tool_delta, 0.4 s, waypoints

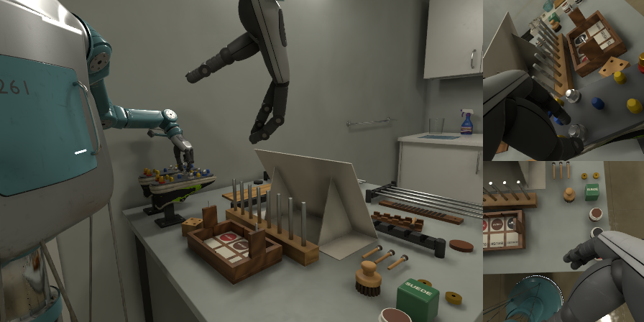R -20 -8 394, -69 65 32, 71 70 10, 96, tips 15 -12 123, 21 106 124, 4 106 125. L -238 222 1080, -1 100 0, -80 -1 59, 12, tips 15 -28 124, 16 -65 125, 6 -44 68. Base. Camera 416, -1 18 98, 100 4 0

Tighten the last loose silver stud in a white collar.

R500500500t500500500i500500500 L500501498500501394499t500500500i500499500m500501503 B500500500
